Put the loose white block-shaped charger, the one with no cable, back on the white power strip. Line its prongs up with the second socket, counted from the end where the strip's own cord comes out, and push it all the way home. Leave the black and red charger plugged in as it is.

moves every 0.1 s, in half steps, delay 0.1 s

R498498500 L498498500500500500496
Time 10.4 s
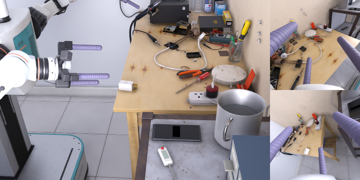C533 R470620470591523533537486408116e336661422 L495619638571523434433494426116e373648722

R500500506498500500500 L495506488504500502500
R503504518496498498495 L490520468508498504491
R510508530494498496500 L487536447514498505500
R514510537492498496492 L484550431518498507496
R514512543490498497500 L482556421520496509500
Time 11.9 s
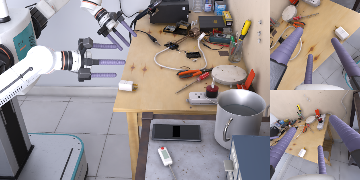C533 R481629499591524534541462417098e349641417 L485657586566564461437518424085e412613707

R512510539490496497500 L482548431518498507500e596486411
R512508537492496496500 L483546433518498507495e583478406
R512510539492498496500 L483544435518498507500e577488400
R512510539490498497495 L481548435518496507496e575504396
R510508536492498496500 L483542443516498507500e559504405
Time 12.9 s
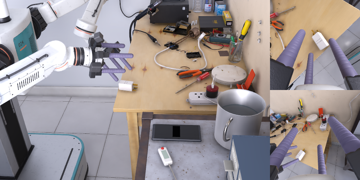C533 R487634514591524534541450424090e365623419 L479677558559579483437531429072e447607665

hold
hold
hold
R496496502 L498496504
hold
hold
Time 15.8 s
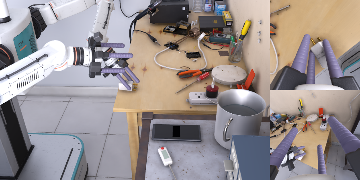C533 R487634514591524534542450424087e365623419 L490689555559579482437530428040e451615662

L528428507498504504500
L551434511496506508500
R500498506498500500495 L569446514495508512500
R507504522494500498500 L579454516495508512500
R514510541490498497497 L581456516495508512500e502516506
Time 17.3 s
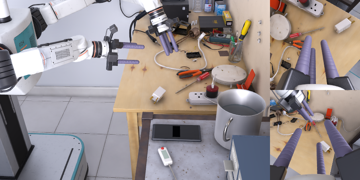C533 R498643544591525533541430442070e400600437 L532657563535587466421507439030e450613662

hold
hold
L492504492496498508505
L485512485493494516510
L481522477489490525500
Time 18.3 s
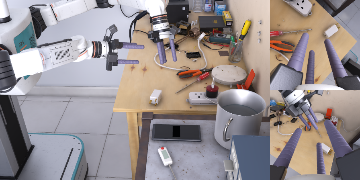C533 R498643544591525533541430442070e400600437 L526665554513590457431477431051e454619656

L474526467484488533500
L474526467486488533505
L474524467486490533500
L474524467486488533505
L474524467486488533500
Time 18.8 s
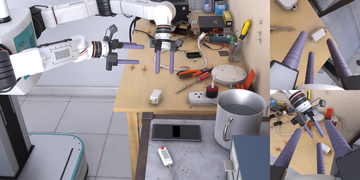C533 R498643544591525533541430442070e400600437 L520671546493584447449451429061e457629650

L476522469486488531506
L481518475487490527500
L485512483491494518500
L492504492494498508500
hold
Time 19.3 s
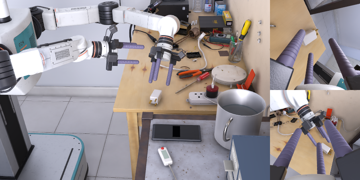C533 R498643544591525533541430442070e400600437 L514678537476572435474430433072e458638647

L498498502
hold
hold
hold
L494506492500500500496
L491516482500498502492
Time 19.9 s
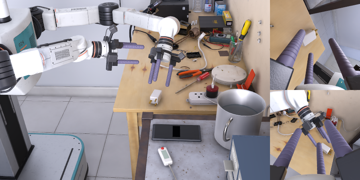C533 R498643544591525533541430442070e400600437 L514678537475571434475429434072e458639647

L487526475
L486530471500500500497
L484534467
L484534467500500500496
L487526473
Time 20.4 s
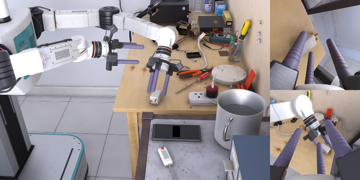C533 R498643544591525533541430442070e400600437 L511687528475571434476429434057e459643643

L489518483
L494510492
hold
hold
L498496502500500500473
hold
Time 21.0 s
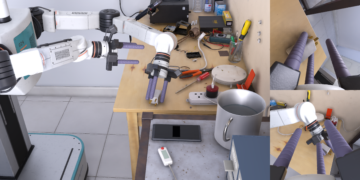C533 R498643544591525533541430442070e400600437 L509691525475571434476429434057e459645640

hold
hold
hold
hold
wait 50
R500496504502500500500 L496476502
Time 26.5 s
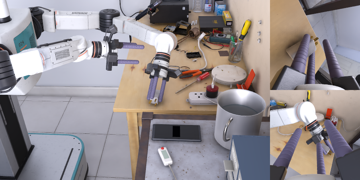C533 R498643544591525533541430442070e400600437 L509690525475571434476429434041e459645640

R500492508 L498452504500498500500
R501488512504500500500 L503436510500490506500
R503486514506500502500 L505434516499482514500
R505488516508500502500 L509452522499476522500
R505488516508502502500 L511476523499474526500
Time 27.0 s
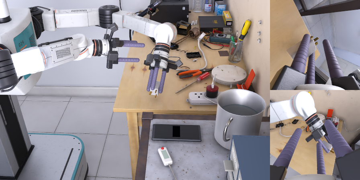C533 R498641546591525534542432439070e401600438 L510679526476569432484428432041e459640643

R503488514506502502500 L511488525499472526500
R503486514506500502497 L511488525499472524500
R503486516508500500500 L511486525499472524500
R503488516508500500500 L511486523499472526500
R505490514506500502500 L511488525501472526500
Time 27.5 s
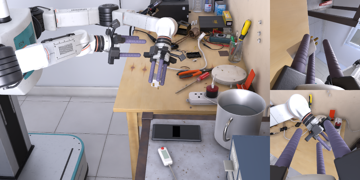C533 R500638550591524535542437434067e404599441 L514674533479563426520428433041e458642650

R505492514506500502500 L511488525501472524500
R503494514508500500500 L511488525499470524500
R503496514508502502500 L513488523499470524500
R503496514506502502500 L513488523499472526500
R503498514506500500500 L511488525499472526500
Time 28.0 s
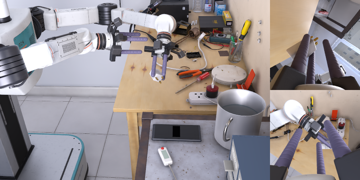C533 R502637553590523536542443430067e407599443 L518672539486559421554437444041e455643658

R503500514508500500500 L511488525499472524500
R503502514508500502500 L511488525501472524500
R503504514506500502500 L513488525501472526500
R503506514506500502497 L513488525499472526500
R505506514508500502500 L513488525499472524500
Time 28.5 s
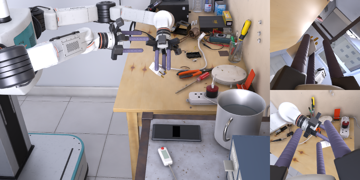C533 R503638557590521537543447426067e410601445 L521669546493557418578452460041e453642665

R505508512508502500500 L511488525501472524500
R503512512508502500500 L511488523501472524500
R503512512506500502500 L513488525499470524500
R503514512506500502500 L513488525499470526500
R503514512506500500500 L513490527501472526500
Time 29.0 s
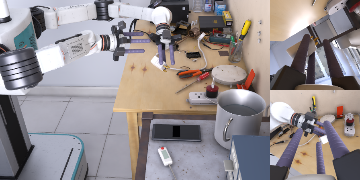C533 R505641561590520538543454422064e415604447 L525666553503556417596475487041e450641671

R503514512506500500500 L513490525501472526500
R503514512506500502500 L511490525499472524500
R503514512508500502500 L511488525499472524500
R503514512508500500500 L511490525501472526500
R503514510506502500500 L513490525501472526500
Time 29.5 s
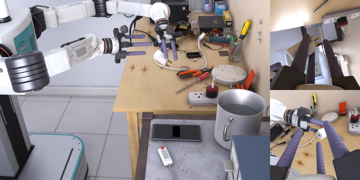C533 R506645564590519539543459420064e419608449 L529664561512557419599499514041e447637676

R503512510506502502497 L513488525501472524500
R501510510504500502497 L509490522501476518500
R500508506502500500500 L505492514501484514500
R500504502502500500500 L500496506500492508500
hold
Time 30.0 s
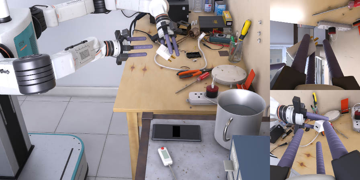C533 R507649567590518539543463418061e422611451 L533662567518561423591519536041e446633679

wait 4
L498498500
hold
L498498498
Le504510494
hold
hold
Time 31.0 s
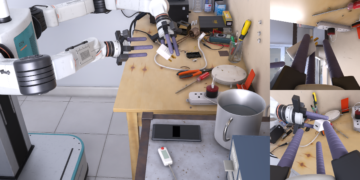C533 R507649567590518539543464417061e422612451 L533662567518561423591519537041e446633679

hold
hold
hold
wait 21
R508500506
R521502511500500500497
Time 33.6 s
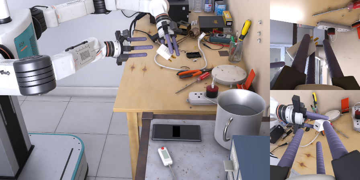C533 R507649567590518539543464417061e422612451 L533662567518561423591519537041e446634679

R531504514
R539506518502500498500
R543506520
R541506520500500498497
R531504516
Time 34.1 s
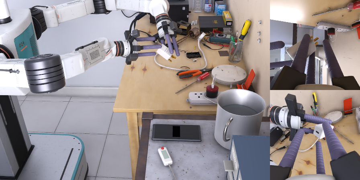C533 R518651572590517539543464417055e428614457 L533662567518561423591519537041e446634679

R521502511
R510500503
hold
hold
R496498500500500500475
hold
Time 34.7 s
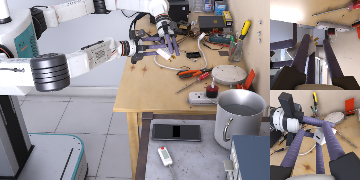C533 R522652574590516539543464417055e430615461 L533662567518561423591519537041e446634679

hold
R498498498
hold
hold
hold
hold
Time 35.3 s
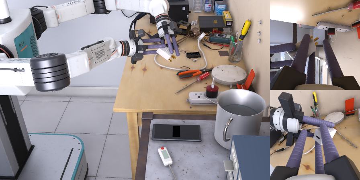C533 R522652574591517539543464417042e430615461 L533662567518561423591519537041e446634679

hold
hold
hold
hold
L498498498500500500516
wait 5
L495486514
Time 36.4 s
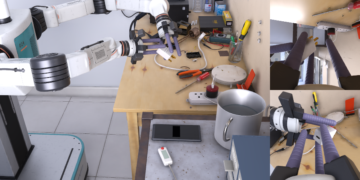C533 R522652574590517539543464417042e430615461 L533662567518561423591519537057e446634679

L488464543
L481446563
L478442569
R504496494502502502500 L475444567
R519494481508508506500 L471444564
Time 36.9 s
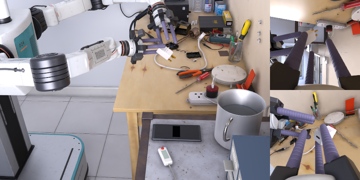C533 R522652574590517539543464417042e430615461 L529651580519561423591519537057e440630686

R537492470513514511500 L467450554
R552490459517518515500 L470460542
R560488455519522517500 L479474525
R564490453521524519500 L490488509
R564490453521524519500
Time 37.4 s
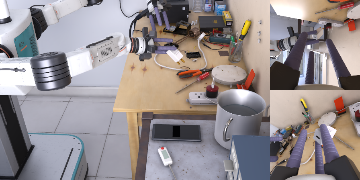C533 R534651566593523529534479408042e431615461 L523641592519561423591519537057e432627695

R562488451519522519500
R560486451519522519500
R560488451521524519500
R560490453521524519500
R560490453519524519500
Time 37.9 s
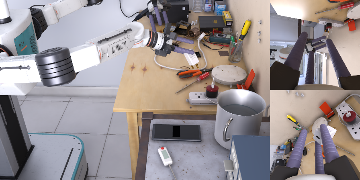C533 R552648553592537515515502401042e433614466 L523641592518561423591519537057e432627695

R560488453519524519500
R558488453521522517500
R558488455521522517500
R558488455519522517500
R552490459517522517500
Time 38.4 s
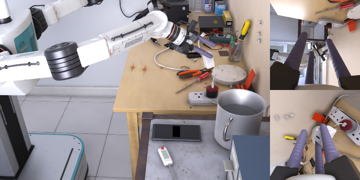C533 R571646540585553503488524404042e438614476 L523641592518561423591519537057e432627695

R544492464515518515500
R538490468513516511500
R533494470512514509500
R525504477510512507500
R521514481506510506500
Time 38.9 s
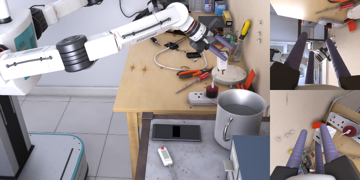C533 R583645531577564498470533411042e444616492 L523641592518561423591519537057e432627695

R519516483506510506500
R517516485506508506500
R509534488504506504500
R502554492502504502500
R498564494
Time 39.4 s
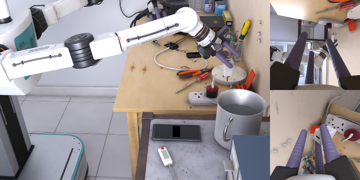C533 R588653528573568496462536415042e446621507 L523641592518561423591519537057e432627695

R496566496
R494556498
R492540498
R492520498
R494506498
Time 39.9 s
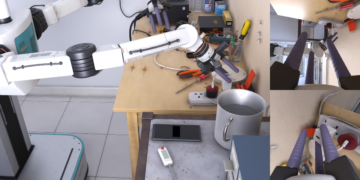C533 R589667528573568496461536415042e447628502 L523641592518561423591519537057e432627695

hold
hold
hold
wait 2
R492496496
hold
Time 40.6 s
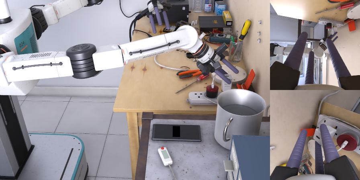C533 R589668528573568496461536415042e447629502 L523641592518561423591519537057e432627695

L496496496
hold
L498498498
hold
R494500500
R494502500502498500500
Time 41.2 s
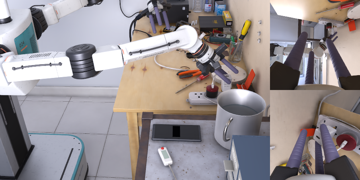C533 R588668527573568496461536415042e447628501 L523641592518561423591519537057e432627695

R494506498
R496508496
R496514498
R494516500
R494510498500500498500
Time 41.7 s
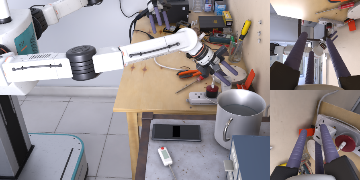C533 R588671528573569497462537415042e447630500 L523641592518561423591519537057e432627695

hold
hold
hold
R496514498
R496530498
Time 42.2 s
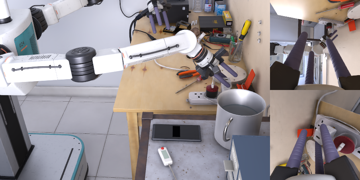C533 R588672528573568497462537415042e447630499 L523641592518561423591519537057e432627695

R496542498
R496548498
R498560498
R498568498
R498572498
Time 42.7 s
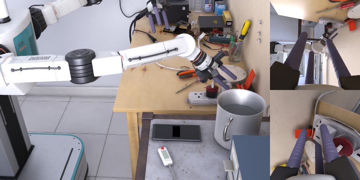C533 R588675528575567497463537415042e447633498 L522640592518561423591519537057e432627695

R498568498
R498548498
R498526498
R498508498
R496494498
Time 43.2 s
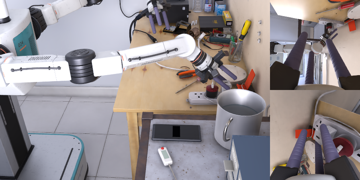C533 R588675528574567497463537415042e447633499 L523641592518561423591519537057e433627694

R496492498
R494490498
hold
hold
hold
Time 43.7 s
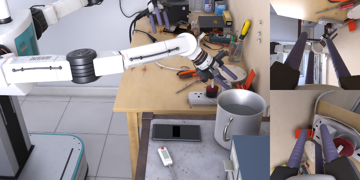C533 R588675528573568497462537415042e447632498 L523641592518561423591519537057e432627695

hold
hold
R496500498
R496504498500500500515
hold
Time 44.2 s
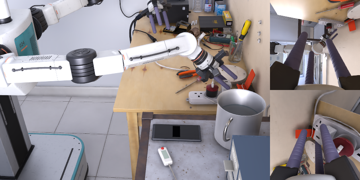C533 R588675528573568497462537415042e447631498 L523641592518561423591519537057e432627695

R494500498
hold
R494498498500500500504
R484486499
R472472499500500500503
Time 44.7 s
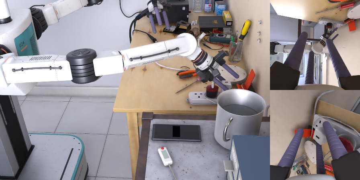C533 R588675528573568497462537415061e447632498 L523641592518561423591519537057e432627695

R458458500
R448448501502500500504
R446438501
R450432501500500502504
R452428502
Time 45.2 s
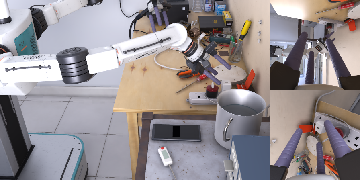C533 R577664528574567497462537415068e443622484 L522641592518561423591519537057e432627695

R454428502500500502503
R462440502
R474456499
R486478501
R494492498
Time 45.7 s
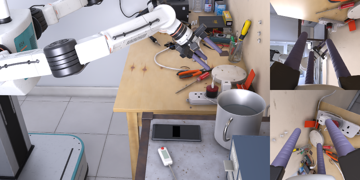C533 R567647528573568497462537415075e438612477 L522641592518561423591519537057e432627695

hold
hold
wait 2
R500498500
hold
hold
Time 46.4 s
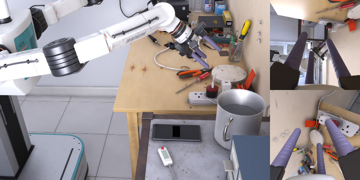C533 R567647528573568497462537415075e438611477 L522641592518561423591519537057e432627695

R498498498
hold
hold
hold
hold
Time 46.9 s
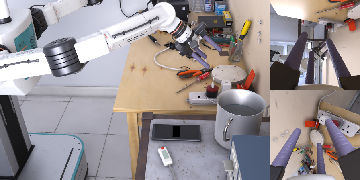C533 R567647529573568497462537415075e438611477 L523641592518561423591519537057e432627695

hold
hold
hold
hold
hold
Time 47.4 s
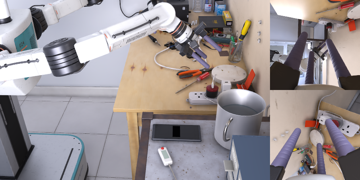C533 R567647529573568497462537415075e438611477 L523641592518561423591519537057e432627695

done
